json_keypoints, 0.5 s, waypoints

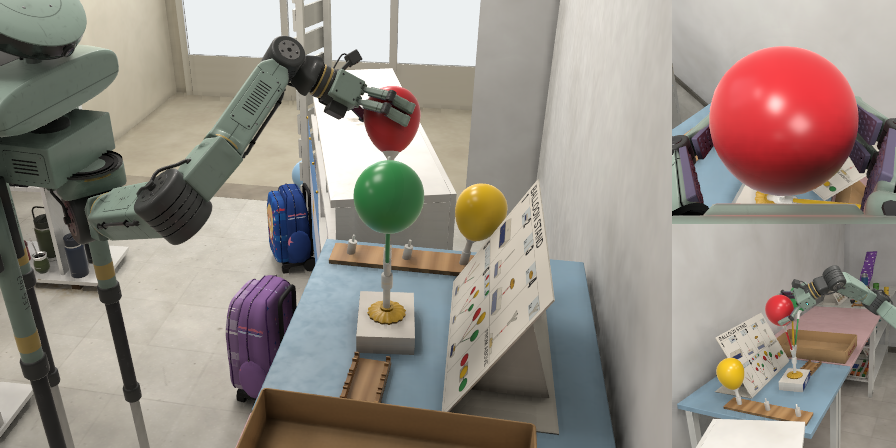R 785 212 383, 82 28 -50, 53 -68 50, 107. Base. Camera 1059 -1065 877, -26 84 -48, 96 29 -2
{"arm": {"points": [686.9, 178.3, 442.9, 751.4, 255.0, 351.4, 819.2, 168.2, 414.3]}, "base": [0.0, 0.0, 0.000]}

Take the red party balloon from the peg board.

{"arm": {"points": [687.3, 173.8, 435.9, 752.9, 249.9, 346.3, 818.3, 165.9, 405.9]}, "base": [0.4, 0.2, 0.000]}
